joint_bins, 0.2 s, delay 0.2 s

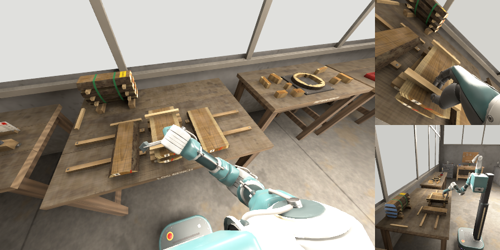R joints 22 18 -40 128 3 -102 42, 456 -25 131, 4 0 -100, 100 4 4, 18, tips 15 30 124, 24 64 125, 6 63 126, -10 42 56, -22 42 51. Torso joints 731. Base. Head -15 50. Camera 127 -22 648, 62 -17 -77, -26 -97 0

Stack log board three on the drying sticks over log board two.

130 127 129 129 129 125 128 159 128 119 128 128 137 128 128 137 128 128 127 130 128 127 130 128 128 128 128 128 128
